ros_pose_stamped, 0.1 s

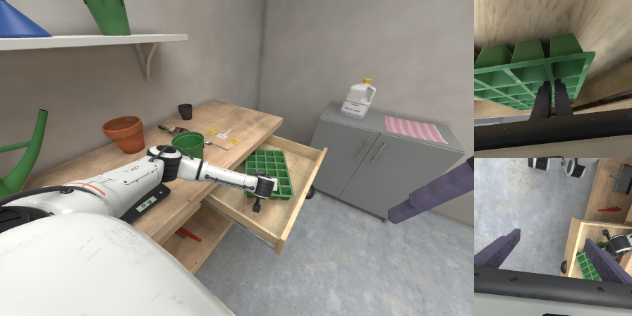R 400 -145 384, 0 21 -98, 0 98 21, 128. L 619 274 64, 63 39 -68, -52 85 1, 7. Head 35 39. Camera 140 50 625, 63 45 -63, 58 -81 0
right_pose: {position: {x: 0.4004, y: -0.1454, z: 0.3843}, orientation: {x: -0.002, y: -0.995, z: -0.103, w: 0.001}}
right_gripper: {position: 0.1280}
left_pose: {position: {x: 0.6191, y: 0.2744, z: 0.0640}, orientation: {x: -0.246, y: 0.882, z: 0.112, w: 0.386}}
left_gripper: {position: 0.0069}
head: {pan: 0.619, tilt: 0.680}

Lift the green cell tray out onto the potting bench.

right_pose: {position: {x: 0.4003, y: -0.1455, z: 0.3843}, orientation: {x: -0.002, y: -0.995, z: -0.103, w: 0.001}}
left_pose: {position: {x: 0.6170, y: 0.2789, z: 0.0728}, orientation: {x: -0.202, y: 0.890, z: 0.096, w: 0.398}}
left_gripper: {position: 0.0000}
